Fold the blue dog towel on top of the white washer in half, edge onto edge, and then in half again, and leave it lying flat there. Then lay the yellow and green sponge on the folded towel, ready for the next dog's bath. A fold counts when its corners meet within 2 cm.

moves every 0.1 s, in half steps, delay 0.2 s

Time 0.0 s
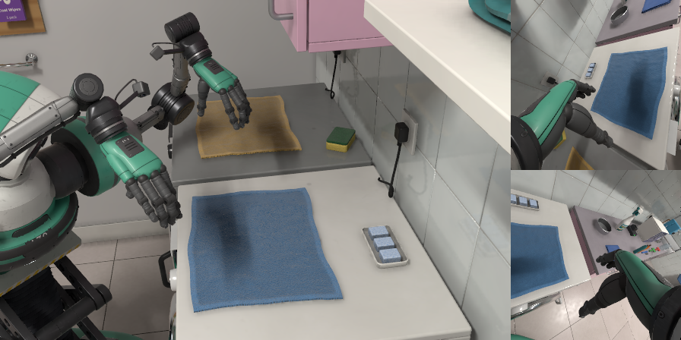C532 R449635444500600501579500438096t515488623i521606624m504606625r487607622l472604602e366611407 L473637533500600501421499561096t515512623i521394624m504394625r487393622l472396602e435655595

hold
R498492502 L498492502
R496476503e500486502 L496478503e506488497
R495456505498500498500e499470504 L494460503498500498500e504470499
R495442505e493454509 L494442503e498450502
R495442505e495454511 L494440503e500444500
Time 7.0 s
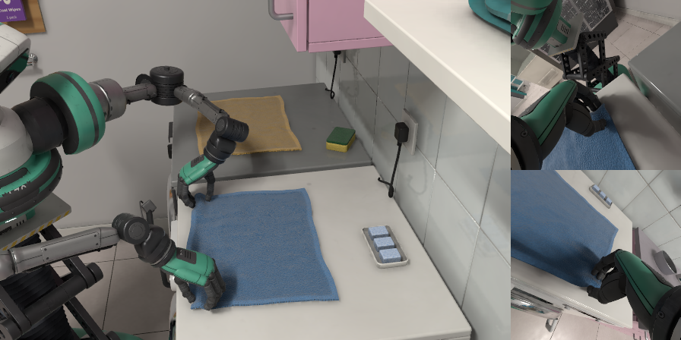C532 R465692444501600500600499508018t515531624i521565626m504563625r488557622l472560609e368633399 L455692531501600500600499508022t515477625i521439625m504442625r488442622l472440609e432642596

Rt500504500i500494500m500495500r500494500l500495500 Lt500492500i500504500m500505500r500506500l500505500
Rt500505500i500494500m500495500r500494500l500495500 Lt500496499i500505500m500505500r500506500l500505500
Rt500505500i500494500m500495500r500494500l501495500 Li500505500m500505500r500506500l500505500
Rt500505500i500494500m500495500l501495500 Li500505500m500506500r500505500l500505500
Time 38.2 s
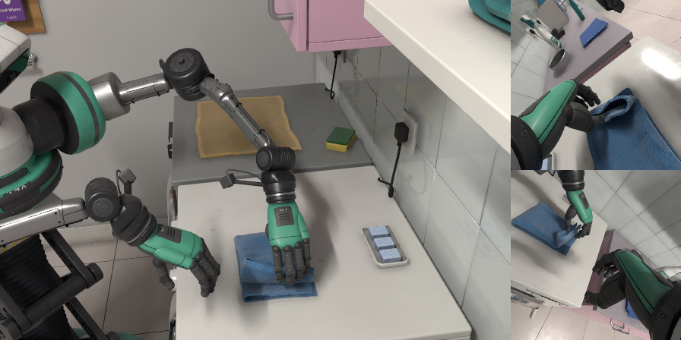C532 R465660421501600500600499507045t515517624i521576625m504576626r487577622l472579609e360622393 L506680451500600500487500599054t515487626i521420626m504416626r486418623l471417611e457612541

L498416500t500501500l502496499
L498432502r500496499l501498499
L498456502l500498499
L500480502
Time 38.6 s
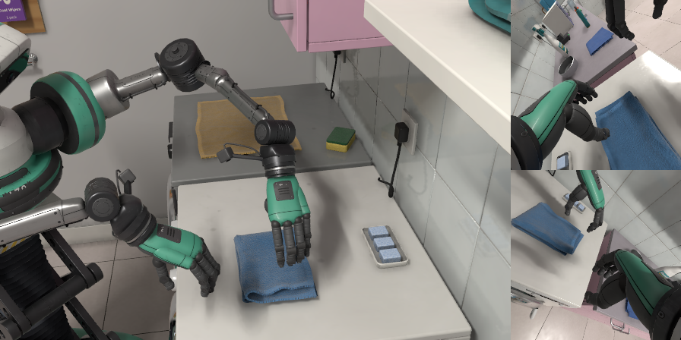C532 R465660421501600500600499507045t515517624i521576625m504576626r487577622l472579609e360622393 L505664451501600500487501599071t515496624i521411625m504411625r487410622l473410609e455606542

Ll500501500
hold
hold
L506510499t500495500i500506500m500506500r500506500l500508501
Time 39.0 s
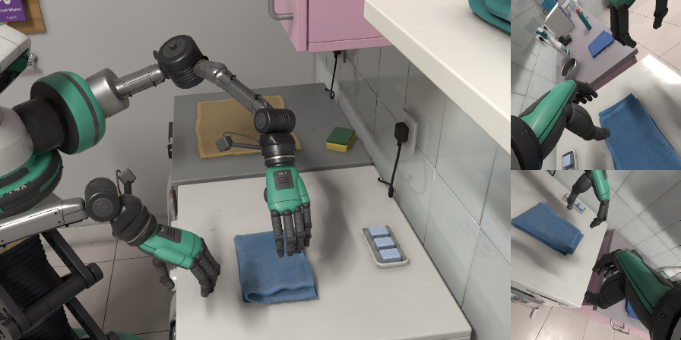C532 R465660421501600500600499507045t515517624i521576625m504576626r487577622l472579609e360622393 L505662451501600500487500599070t515496625i521411625m504411625r487410621l473411608e455605542

L516524496t500489500i500512500m500511500r500511500l500513501
L531548490t500489500i500512500m500512500r500512500l500512500
L543568485t500490500i500511500m500511500r500511500l500504500
L544582483t500492500i500505500m500505500r500505500l500502500
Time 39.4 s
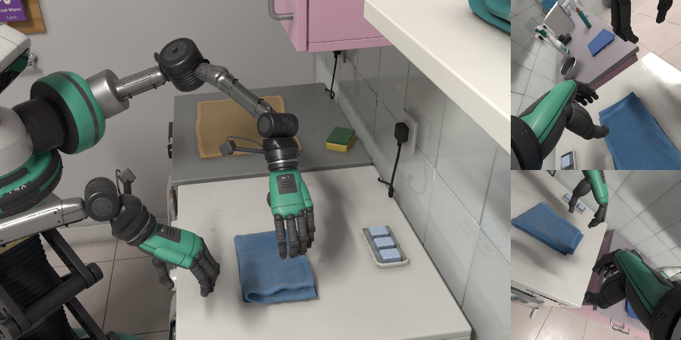C532 R465660421501600500600499507045t515517624i521576625m504576626r487577622l472579609e360622393 L510668450500600500487500599048t515486625i521423625m504422625r487422622l473424609e456609539

L539584487500500500500t500497500i500503500m500504500r500504500
L525574493t500497500
L512560497t500495499i500504500m500502500l500501500
L502540500t500498500i500501500
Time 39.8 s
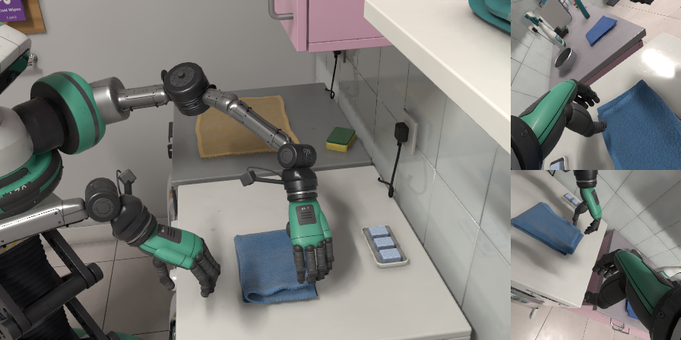C532 R465660420501600500600499507045t515517624i521576625m504576626r487577622l472579609e360622393 L517683448500600500487500599038t515480625i521427625m504427625r487427622l473425609e458620530

L498524502
L498514502
L498510502i500499500m500499500
hold
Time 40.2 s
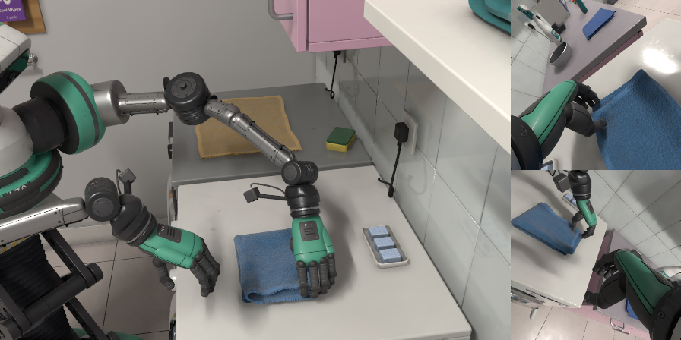C532 R465660421501600500600499507045t515517624i521576625m504576626r487577622l472579609e360622393 L517690448500600500487500599035t515478624i521428625m504428625r487427622l472425609e458623529

Lt500502500
Lt500502500
hold
L500502500498500500500t500503500
